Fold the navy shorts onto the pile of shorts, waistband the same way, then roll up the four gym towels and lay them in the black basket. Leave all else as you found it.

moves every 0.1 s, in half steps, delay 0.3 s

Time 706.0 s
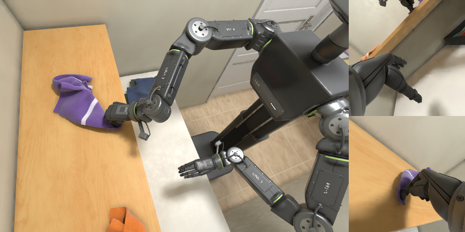C560 R465638314466594505407466512000t509554598i518521594m504543557r492534548l482535543e533589378 L543681284449585487582553522081t513511603i518411604m503411606r489410602l477412586e629635238

R503492504t507516489i502493494r500500501l500500501
R505486503t503494501i498515507m500496503r500500503l501498502
R507476503t503474506i495533511m500494505r500499506l501498504
R510468502t502472506i495535511m500495504r500499504l501498506
R512462502500498498500t500473506
R513460504500496498500t501477505i497523506m501498501r500500502l500500503
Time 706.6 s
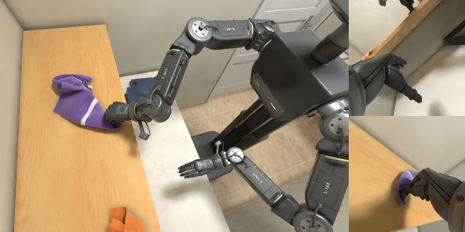C560 R465637313466594505407466512000t509553598i518522595m504543557r492535548l482534544e533589378 L542681284449585487582553522081t513511603i518411604m503411606r489410602l477412586e629635238

R513462504499494496500t504487502m500499500
R513466504499492496500m501499500
R510470502499494496500m500499501r500500502
R509476503499494496500
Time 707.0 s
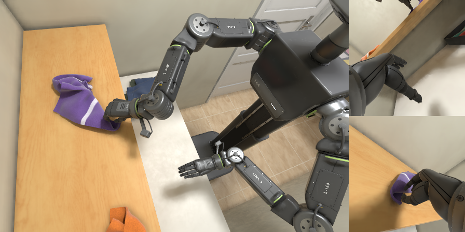C560 R467632313466594504407466511008t509526604i513555605m505538562r492534553l483532549e533586379 L543681284449585487582553522081t513511603i518411604m503411606r489410602l477412586e629635238

hold
hold
hold
hold
